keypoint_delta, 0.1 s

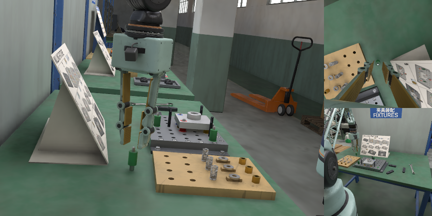R -39 273 895, 0 100 0, -91 0 41, 36. Camera 351, 2 22 98, 99 -10 0

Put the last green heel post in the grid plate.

R500522500
